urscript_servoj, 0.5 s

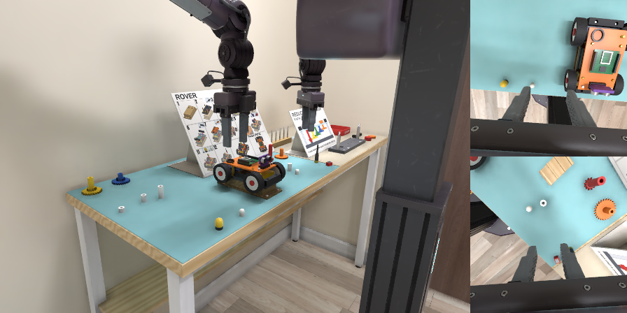R joints 91 76 -122 135 -67 -21 -88, 273 -270 154, 0 0 -100, 80 -60 0, 34. L joints 94 33 -117 133 -69 -14 6, 283 110 177, 0 -1 -100, 0 -100 1, 53. Torso joints 853. Base. Camera -200 694 364, 61 -74 -29, -77 -64 1
servoj([1.5931, 1.3272, -2.1315, 2.3645, -1.1714, -0.3729, -1.5434]) # right
rq_move(176) # right
servoj([1.6335, 0.5803, -2.0334, 2.3160, -1.2072, -0.2496, 0.1105]) # left
rq_move(132) # left
set_torso([0.853])
set_base([0.000, 0.000, 0.0000])

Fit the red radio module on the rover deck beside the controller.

servoj([1.5259, 1.4229, -2.1293, 2.3367, -1.1201, -0.4115, -0.7587]) # right
servoj([1.7669, 1.0309, -2.1545, 2.3963, -1.2069, -0.2299, -0.2743]) # left
set_torso([0.856])
set_base([0.000, 0.000, 0.0001])
